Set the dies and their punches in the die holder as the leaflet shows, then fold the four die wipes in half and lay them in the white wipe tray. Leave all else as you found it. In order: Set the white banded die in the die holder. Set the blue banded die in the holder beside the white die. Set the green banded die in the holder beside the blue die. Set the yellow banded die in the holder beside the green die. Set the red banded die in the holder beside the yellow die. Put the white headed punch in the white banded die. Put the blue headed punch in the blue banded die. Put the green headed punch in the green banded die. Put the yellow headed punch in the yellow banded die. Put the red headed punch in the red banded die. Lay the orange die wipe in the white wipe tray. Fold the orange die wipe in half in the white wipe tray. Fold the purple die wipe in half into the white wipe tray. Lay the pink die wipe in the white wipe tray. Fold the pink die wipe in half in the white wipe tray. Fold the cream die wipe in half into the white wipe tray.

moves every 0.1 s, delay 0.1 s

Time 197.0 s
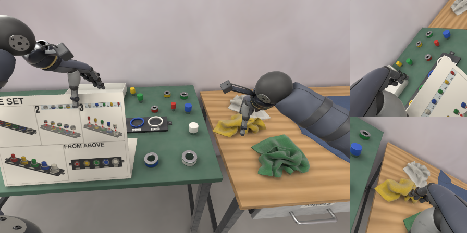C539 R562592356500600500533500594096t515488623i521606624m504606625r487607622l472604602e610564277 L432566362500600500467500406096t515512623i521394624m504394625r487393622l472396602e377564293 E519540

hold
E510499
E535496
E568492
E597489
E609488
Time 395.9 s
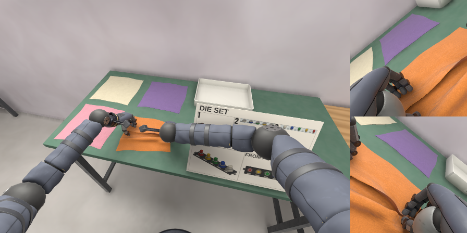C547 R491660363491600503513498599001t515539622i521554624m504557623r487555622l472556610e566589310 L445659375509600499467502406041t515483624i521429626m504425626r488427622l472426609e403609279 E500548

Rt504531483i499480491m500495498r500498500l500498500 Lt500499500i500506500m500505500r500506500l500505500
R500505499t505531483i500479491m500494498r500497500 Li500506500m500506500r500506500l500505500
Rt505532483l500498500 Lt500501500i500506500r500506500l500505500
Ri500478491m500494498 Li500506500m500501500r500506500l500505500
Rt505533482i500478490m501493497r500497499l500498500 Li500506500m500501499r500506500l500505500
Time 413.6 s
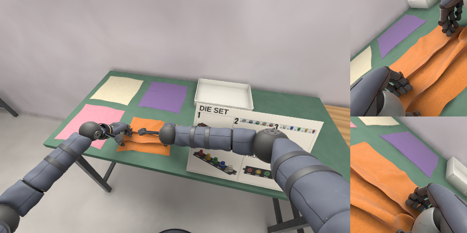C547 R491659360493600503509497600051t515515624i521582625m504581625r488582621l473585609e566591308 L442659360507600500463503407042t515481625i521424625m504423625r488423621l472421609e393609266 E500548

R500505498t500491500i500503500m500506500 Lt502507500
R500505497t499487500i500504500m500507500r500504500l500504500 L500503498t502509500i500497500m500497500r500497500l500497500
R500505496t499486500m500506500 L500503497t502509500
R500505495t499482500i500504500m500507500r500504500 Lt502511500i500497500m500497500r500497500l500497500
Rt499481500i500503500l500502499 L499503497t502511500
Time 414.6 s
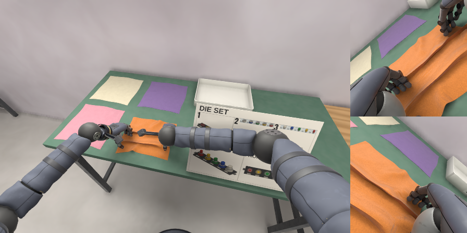C547 R491660358493600503510498600086t515492623i521593625m504594625r487593621l473593608e567592308 L442659359507600500463503407061t516492624i521417625m504416625r488416621l472414609e393609265 E500548

R499504495t500491498i500503500 L499503497t500510499
R499504496t500494499i500504500m500504501r500504500l499506497 L499503497t500510499i500497500m500497500r500497500l501500500
R500504497t500503501m500503501 Lt499507499l501500500
R500503497t500507502i500504500m500505501r500504500l499506497 L499503498t499507499i500497500m500497500r500497500
R500504497t500508503l499506497 Lt499505499
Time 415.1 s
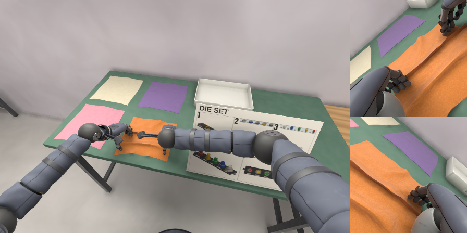C547 R491660357494600504509496599096t515486622i521598625m504600625r487599621l473595607e567592307 L442659358507600500463503407072t516499624i521413625m504412625r488412621l473412609e392609265 E500548

Rt500507503i500503500m501504501r500503500l499506497 L498502498i500497500m500498500r500498500l500499500
R500504499t500507503i500501500 Lt499503500
Rt500507502 L499502499t499501500i500499500r500499500l500499500
Rt500503501i500499500m501503500 Ll500498500
Rt500513503i500492501m501496500r500494500l500498501 Lt500494501i500503500m500502500r500506500l500504500
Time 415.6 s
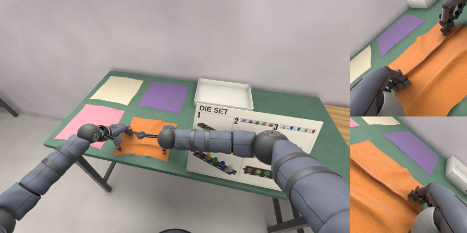C547 R490660357493600504510497600096t515490624i521601625m504603626r487601621l473598606e567593308 L441659357507600500463503407075t515500624i521410625m504411625r487410621l472410609e392609264 E500548

Rt501523504i499487502m500492500 Lt500497501i500500501m500499500r500499500l500502500
Rt501525504i499487502 Lt500496501i500499500r500499500l500499500
Rm500492500r500497500l500499500 Lt500496500m500499500l499493498
R501505502t501514502i500499499m500496500r500497500
Rt501507501i501503499l500499500 Lt499496500
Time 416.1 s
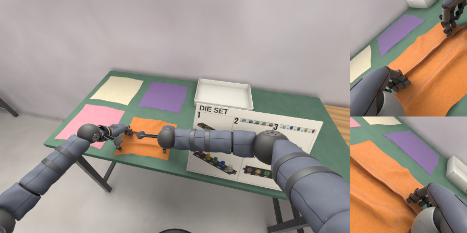C547 R490659356493600503509498600078t514498626i520587627m504596625r487594621l473593608e567592308 L441659357507600500463503407073t515498624i521410625m504410625r487410621l472409609e392609265 E500548

Rt501504501i501505499m500499500r500498500
Rt501503500r500498500l499501500 Lt499495500
R501503502t501502500i500503499r500498500 L500500502t499494500
R501501501t501502500i500502499m500501500r500499500l499503499 L500497502
R501498501t500501500i500504499m500502500r500503500l499504498 L500493502
